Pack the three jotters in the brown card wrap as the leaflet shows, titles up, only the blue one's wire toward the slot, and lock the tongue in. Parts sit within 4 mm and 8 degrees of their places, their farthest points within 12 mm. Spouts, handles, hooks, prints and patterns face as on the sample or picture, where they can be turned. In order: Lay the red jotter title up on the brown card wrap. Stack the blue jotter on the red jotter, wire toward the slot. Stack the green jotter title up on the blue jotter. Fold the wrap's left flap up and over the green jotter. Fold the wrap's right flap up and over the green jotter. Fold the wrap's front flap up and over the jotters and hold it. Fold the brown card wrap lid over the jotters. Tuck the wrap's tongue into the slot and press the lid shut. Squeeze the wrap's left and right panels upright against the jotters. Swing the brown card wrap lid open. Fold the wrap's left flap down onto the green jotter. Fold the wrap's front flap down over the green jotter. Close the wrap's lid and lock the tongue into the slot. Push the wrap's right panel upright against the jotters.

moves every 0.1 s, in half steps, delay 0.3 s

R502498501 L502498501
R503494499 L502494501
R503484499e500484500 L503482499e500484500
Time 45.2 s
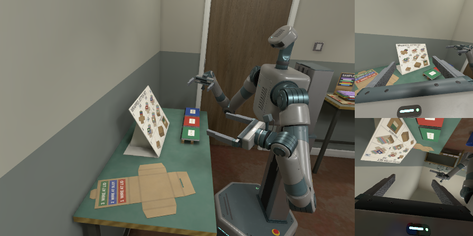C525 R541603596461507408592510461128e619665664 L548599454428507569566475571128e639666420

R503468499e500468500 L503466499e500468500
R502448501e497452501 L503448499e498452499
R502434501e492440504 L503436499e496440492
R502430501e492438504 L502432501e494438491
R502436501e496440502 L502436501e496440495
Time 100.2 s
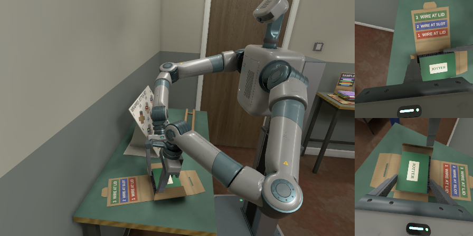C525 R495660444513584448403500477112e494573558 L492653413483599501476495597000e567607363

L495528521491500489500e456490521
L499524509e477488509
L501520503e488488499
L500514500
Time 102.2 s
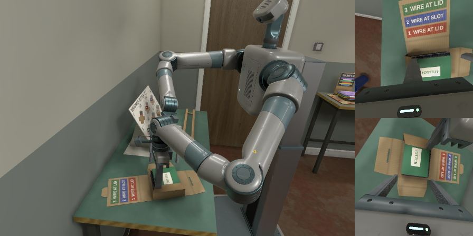C525 R494655461490592462404481480088e492556562 L490659421497600491477508597000e553603369

R500502563526510540460e504486449
R500514560524508536472
R498530557520506531500
R499548543514504519500
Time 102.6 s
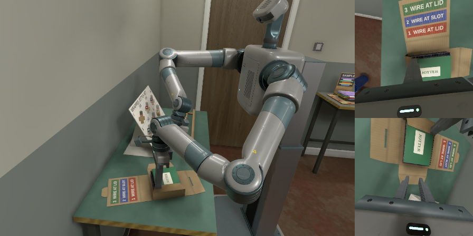C525 R493656471467591477409462481014e492553556 L490659421497600491477508597000e553603369

R498558530
R501554513
R500544500
R504528488
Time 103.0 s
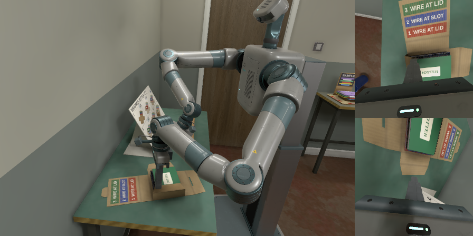C525 R493661479452587487415451480000e493557552 L490659421497600491477508597000e553603369

R505514482
hold
R502502489500500500500
hold
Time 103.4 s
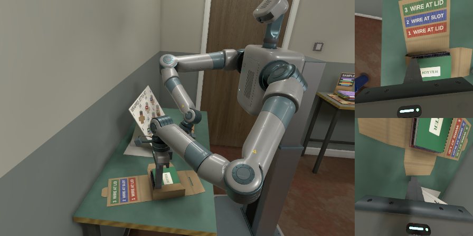C525 R493667479452587488416450480000e494562550 L490659421497600491477508597000e553603369

R503502492
hold
hold
R502490494
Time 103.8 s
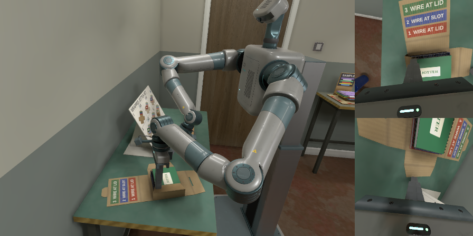C525 R493667479451587489416450480000e494562549 L490659421497599490477509597000e553603369

R501478496e498480503
R501476503e497478508
R499486509
R499504509
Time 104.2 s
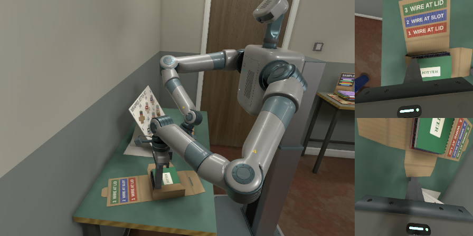C525 R493667479451587489416450479000e494562549 L490659420497599490477509597000e553603369

R498518506
R502516497
R504510491497500501500
R504498491489500498500
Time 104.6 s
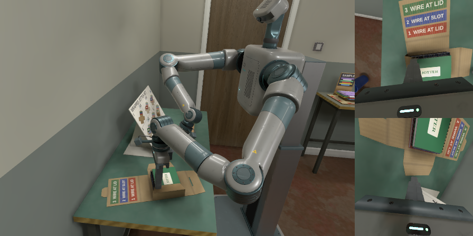C525 R493666479451587488416450479000e493561550 L490659420497600491477508597000e553603369

R503490492477500494500
R503484492467500492500
R502480489460500492500e496516594
R505476486461500493500
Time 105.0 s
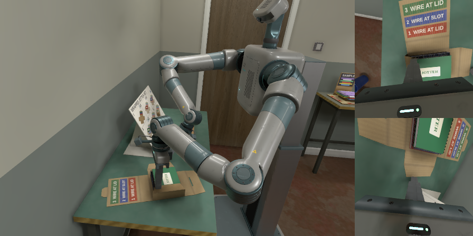C525 R493667479452587486416450481000e494562550 L490659420497600491477508597000e553603369

R505470482468498493500
R506464477479498495500
R508460471
R511456464500500500500
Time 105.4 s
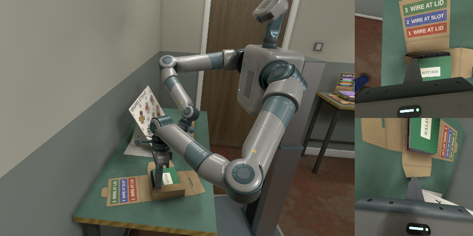C525 R494664478456584468413451492000e493565565 L490659420497599490477509597000e553602369

R511454456509500504500
R514454449518500510500
R517454436524500514500e507448369
R518462428528502519500
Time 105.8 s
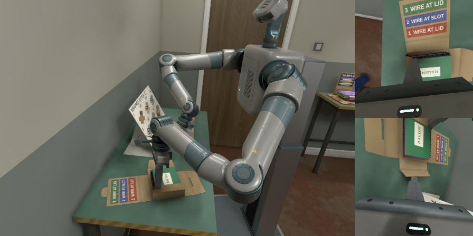C525 R495657473457584466413452492000e492561563 L490659420497599490477509597000e553602369

R520474422530502520500
R521492424527502521500e536500352
R520506429522500518500e535542388
R518520442520500514500e535568415
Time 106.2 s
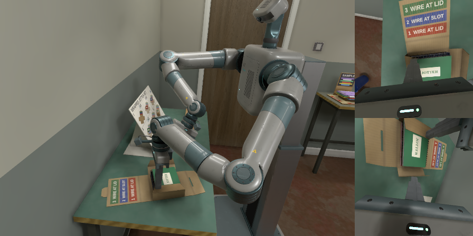C525 R497651462449583478417445486000e495554541 L490659420497599491477508597000e553602369

R513528456519500511500e530582443
R508532474516500509500e523570463
R505530489511500505500e517562482
R503520499
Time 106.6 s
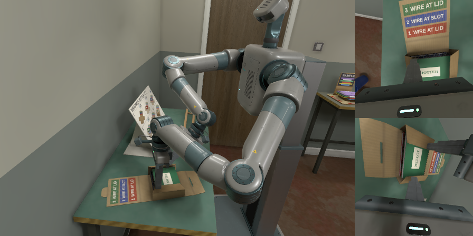C525 R500654452441580489422440479000e500562525 L490659420497600491477508597000e553602369

hold
R501504503
hold
hold
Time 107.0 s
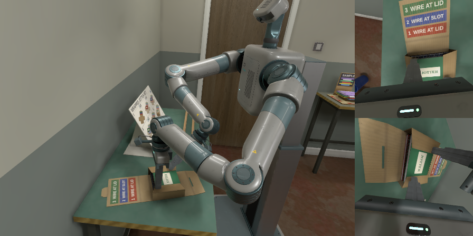C525 R500657451439579492424439476000e502569523 L490659420497600491477508597000e553602369

R501506503e500514507 L503508502512500504500
R501508503e500522510 L503502502523500506500
L502500508527500506500
L499500516523500506516
L499500523515500503500
